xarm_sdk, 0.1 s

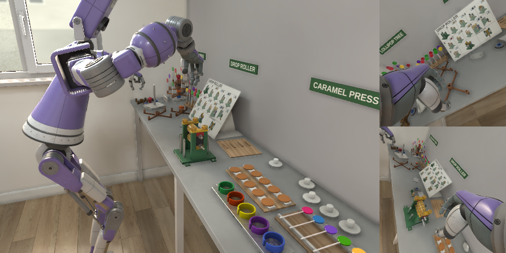R 425 -346 393, 0 0 -100, 76 65 0, 35, tips 15 22 124, 23 71 125, 6 72 125, -10 40 66. L 347 446 216, 0 0 -100, -100 -7 0, 34, tips 15 -22 124, 24 -71 125, 6 -71 125, -10 -40 66. Base. Camera 74 -1292 592, 32 88 -35, 94 -34 1
right.set_servo_cartesian([425.3, -346.3, 393.2, 179.8, 0.1, 130.4])
right.set_gripper_position(306)
right.move_thumb(14.7, 22.2, 124.4)
right.move_index(23.4, 71.4, 125.3)
right.move_middle(6.0, 71.9, 124.7)
right.move_ring(-9.9, 40.1, 65.6)
left.set_servo_cartesian([347.3, 445.9, 215.9, 180.0, 0.0, -86.0])
left.set_gripper_position(304)
left.move_thumb(15.2, -21.9, 124.2)
left.move_index(24.0, -71.1, 125.4)
left.move_middle(6.0, -71.5, 125.5)
left.move_ring(-10.1, -39.9, 65.8)
base.move(0.0, 0.0, 0.0)

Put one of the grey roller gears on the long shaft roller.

right.set_servo_cartesian([425.2, -345.8, 393.4, 179.8, 0.1, 130.4])
right.set_gripper_position(302)
right.move_thumb(14.6, 22.2, 124.5)
right.move_index(23.4, 71.8, 125.5)
right.move_middle(6.0, 72.6, 124.7)
right.move_ring(-9.9, 40.1, 65.7)
left.set_servo_cartesian([347.2, 446.3, 215.7, 180.0, 0.0, -86.0])
left.set_gripper_position(307)
left.move_thumb(15.1, -22.0, 124.2)
left.move_index(24.3, -71.1, 125.4)
left.move_middle(5.8, -71.4, 125.5)
left.move_ring(-10.1, -40.0, 65.7)
base.move(4.1, 35.8, 0.0)
